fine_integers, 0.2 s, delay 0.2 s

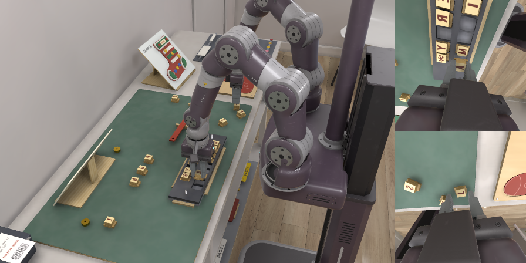R 322 -360 64, 0 -1 -100, 11 -99 1, 39. L 337 122 69, -1 0 -100, -100 0 1, 23. Base. Camera 21 1082 991, 25 -76 -60, -95 -30 -2
32197,-35978,6439,31313,1758,64,3870,33656,12190,6926,22151,-22206,-55,2255,0,0,0

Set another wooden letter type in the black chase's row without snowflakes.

31994,-36081,5749,31315,1759,66,3870,33664,12203,6378,22164,-22187,-52,1970,12,-1,-5
